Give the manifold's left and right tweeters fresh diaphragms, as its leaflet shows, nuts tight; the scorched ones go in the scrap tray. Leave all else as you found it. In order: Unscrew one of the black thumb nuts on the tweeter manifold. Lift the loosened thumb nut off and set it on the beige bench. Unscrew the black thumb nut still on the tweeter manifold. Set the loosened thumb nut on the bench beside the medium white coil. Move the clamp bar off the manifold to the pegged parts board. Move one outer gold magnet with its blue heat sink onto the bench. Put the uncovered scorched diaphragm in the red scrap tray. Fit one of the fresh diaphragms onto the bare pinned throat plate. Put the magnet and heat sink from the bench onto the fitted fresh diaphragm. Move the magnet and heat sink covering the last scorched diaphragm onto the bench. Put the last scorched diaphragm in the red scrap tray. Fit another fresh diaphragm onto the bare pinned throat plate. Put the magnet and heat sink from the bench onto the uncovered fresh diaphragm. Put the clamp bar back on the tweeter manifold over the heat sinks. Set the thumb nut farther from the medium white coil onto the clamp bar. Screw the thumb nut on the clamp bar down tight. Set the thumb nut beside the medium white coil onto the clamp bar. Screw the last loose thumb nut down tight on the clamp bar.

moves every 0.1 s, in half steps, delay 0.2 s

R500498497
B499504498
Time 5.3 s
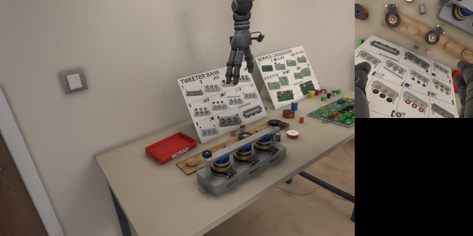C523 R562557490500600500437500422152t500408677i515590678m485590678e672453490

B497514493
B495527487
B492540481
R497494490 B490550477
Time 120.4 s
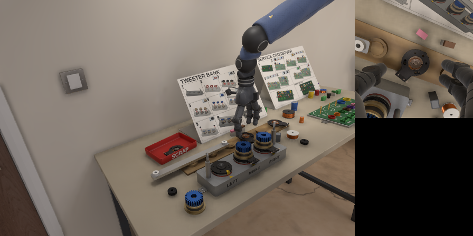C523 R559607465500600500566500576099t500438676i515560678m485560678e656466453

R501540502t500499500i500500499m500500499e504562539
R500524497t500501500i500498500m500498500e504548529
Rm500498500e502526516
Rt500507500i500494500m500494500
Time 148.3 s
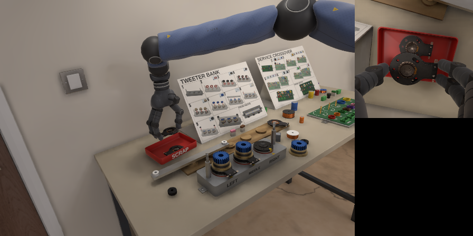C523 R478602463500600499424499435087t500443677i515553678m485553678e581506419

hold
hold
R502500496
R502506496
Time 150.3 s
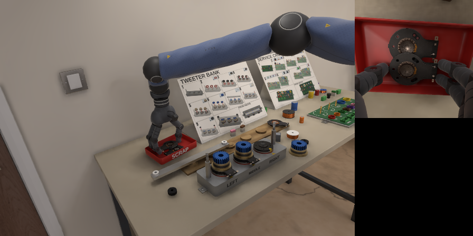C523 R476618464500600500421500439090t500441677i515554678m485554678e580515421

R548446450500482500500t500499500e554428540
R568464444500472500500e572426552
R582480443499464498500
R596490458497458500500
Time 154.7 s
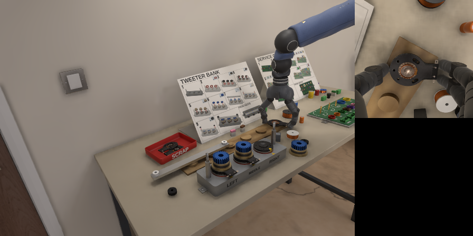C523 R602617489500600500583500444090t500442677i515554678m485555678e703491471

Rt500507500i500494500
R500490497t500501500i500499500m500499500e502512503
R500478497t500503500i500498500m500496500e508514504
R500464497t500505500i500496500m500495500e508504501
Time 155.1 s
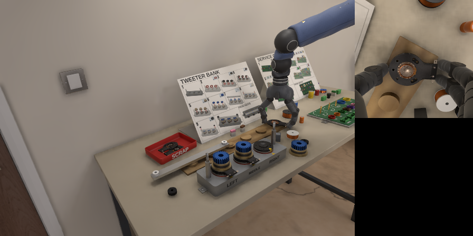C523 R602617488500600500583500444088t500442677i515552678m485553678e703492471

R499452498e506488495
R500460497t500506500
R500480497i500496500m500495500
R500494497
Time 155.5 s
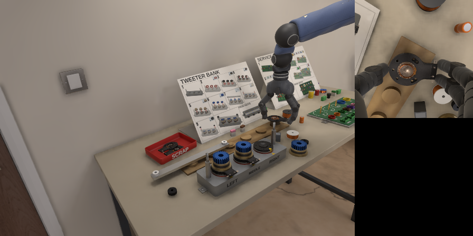C523 R602609488500600500583500444087t500442677i515552678m485552678e705490470

hold
hold
R496482491500502500500
R489460481500506500500
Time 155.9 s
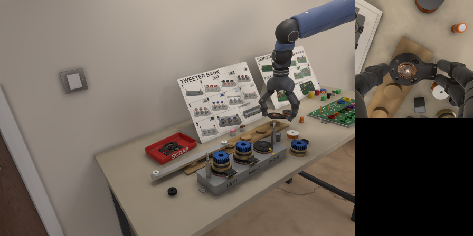C523 R602608488500600500583500444087t500442677i515552678m485552678e705490470

R474448454502510499500
R455446421502514499500
R445452399500516500500e453470490
R440458393499516498500e447470489
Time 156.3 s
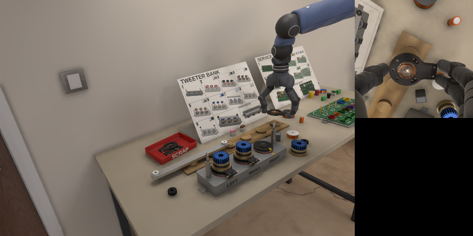C523 R598600481500600501579500439087t500442677i515552678m485552678e702485468

R439460391499514498500e440474489
R440462393498516501500e439476487
R439460391498516501500e438472483
R440460390497516500500e431448466
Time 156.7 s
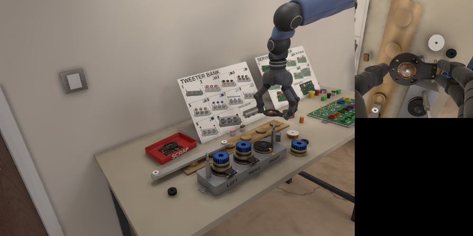C523 R587592462501600501573500431087t500442677i515552678m485552678e692479466

R442468396497514500500e431448463
R446480401498514501500e435472475
R459512426498512501500
R477546458498512501500
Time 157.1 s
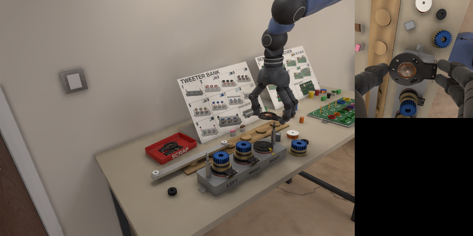C523 R574585439501600501564500423087t500442677i515552678m485552678e677469459

R490574483497512500500
R497586492498510501500e474554526
R499574496498508501500e485556528
R502550496e492552526
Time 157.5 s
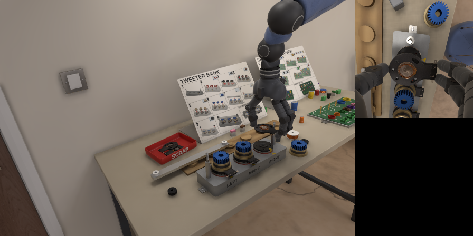C523 R568596428501600500555500416087t500442677i515552678m485552678e664475460

R500526497501502502500e497534517
hold
hold
hold
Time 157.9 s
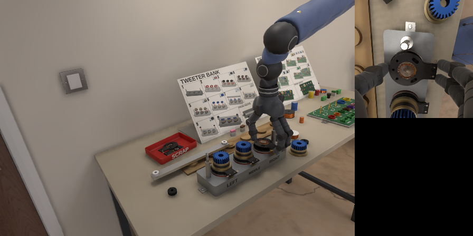C523 R568606428501600500553500415087t500442677i515552678m485552678e663482464

hold
R499502498500502500500
R500504500
R502504499498502501500
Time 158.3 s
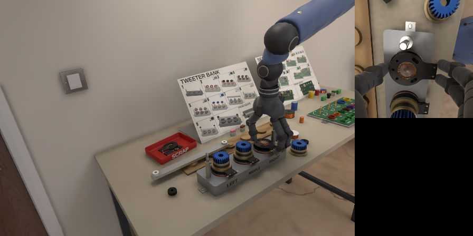C523 R568606428500600500552500415087t500442677i515552678m485552678e663482464

R500504497
R500506497500500500500
R499504496
hold
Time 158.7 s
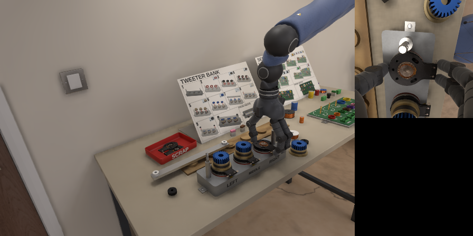C523 R568608428500600499551499414087t500442677i515552678m485552678e664483465

R500500497
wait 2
Rt500504500i500497500m500497500
Rt500501500i500499500m500499500
Rt500499500i500501500m500501500
Rt500498500i500502500m500502500
Rt500497500i500504500m500504500
R500494497t500496500i500505500m500505500
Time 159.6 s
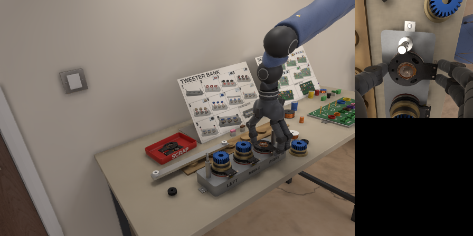C523 R568608428500600499551499414089t500441677i515553678m485552678e663484465

R503472498t500496500i500507500m500507500
R512448499t500499500
R538442505
R571452510t500501500e583478502
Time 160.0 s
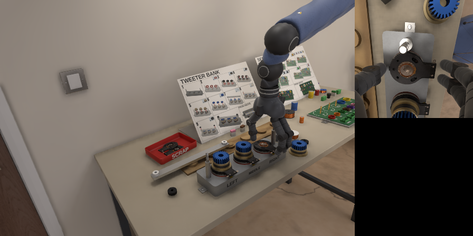C523 R568605428500600499551499414099t500437677i515558678m485558678e664483464

R602472518e606490507
R614492521e615508513
R600518519
R574538513502500499500
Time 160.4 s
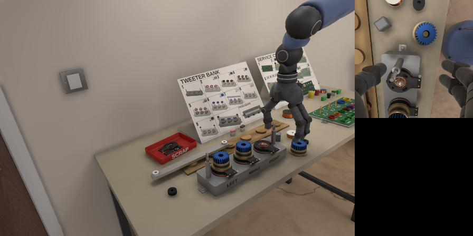C523 R586597432499600500551500414100t500438677i515560678m485560678e682478464

R540542504
R513534498
R503516498
hold
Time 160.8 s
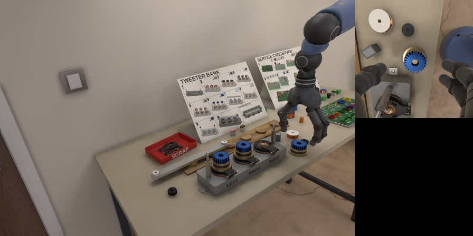C523 R599605434499600500551500414100t500438677i515560678m485560678e697485468

R502498496
hold
hold
hold
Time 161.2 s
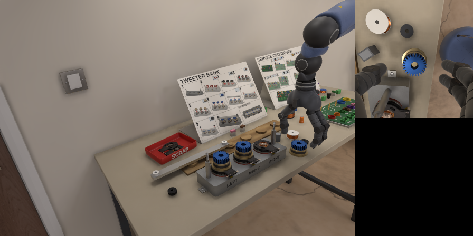C523 R600606434500600500551500414100t500438677i515560678m485560678e697485468

R498526497499498498500t500509500i500492500m500492500
R498552497t500512500i500488500m500488500e481528511
R499554498t500511500i500488500m500488500
R500536497t500506500i500488500m500488500
R500516497t500503500i500495500m500495500
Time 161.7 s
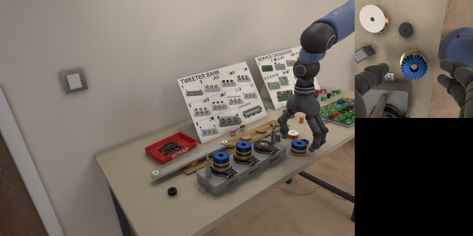C523 R600612434501600499552499415087t500445677i515554678m485554678e694488470

Rt500504500i500495500m500495500
Rt500504500
Rt500505500
Rt500505499i500496499m500496499
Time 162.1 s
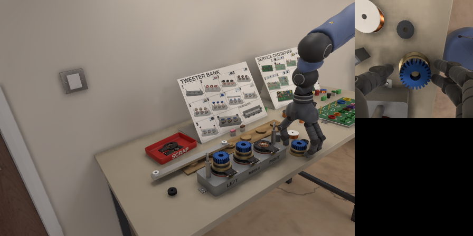C523 R600617434500600499552499415071t500451677i515545678m485545678e693491471

Rt500507500i500493500m500493500
Rt500512500i500488500m500488500
Rt500512500i500488500m500489500
Rt500506499i500496499m500496499
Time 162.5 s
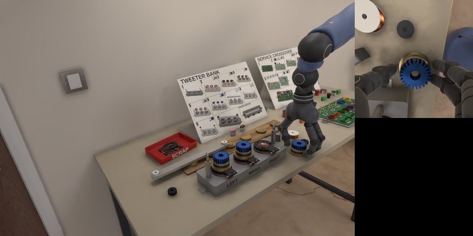C523 R600617434500600499552499415057t500459676i515539678m485539678e693491471

Rt500518494i500486496m500486496
Rt500532487i500475492m500475492
Rt500538484i500470490m500471490
Rt500538483i500468489m500469489
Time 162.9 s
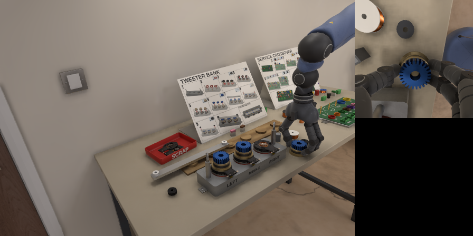C523 R600618434500600499552499415044t500467676i515533677m485532677e693491471

R500484497
R499472496
R499456496
R500444497
R499460498
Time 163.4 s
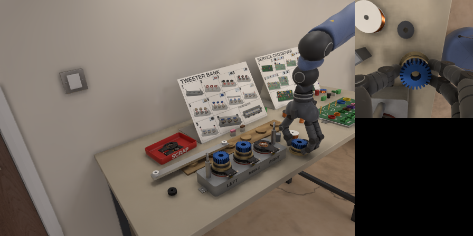C523 R600614434500600499552499415043t500467675i515533677m485532677e694489470

R499484498e502492496
hold
hold
hold
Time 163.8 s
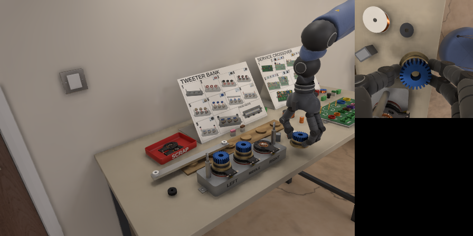C523 R600608434500600500552500415043t500467675i515533677m485532677e695486469

hold
hold
R502494496
hold
hold
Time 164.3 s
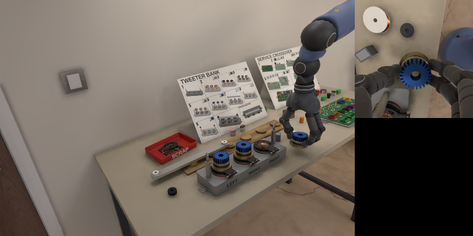C523 R600609434500600499552499415043t500467675i515533677m485532677e696486469

hold
R498468497
R493436497
R479406495e505454476
R461390494e488442469
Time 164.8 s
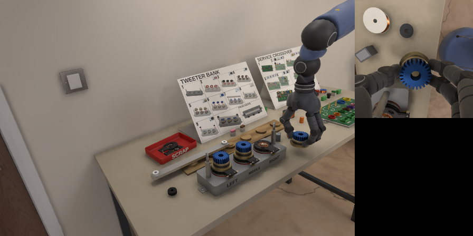C523 R600605434500600499552499415043t500467675i515533677m485532677e697483467

R434396491e456444470
R409416490e427454474
R393450488e405470477
R392480487e398486482
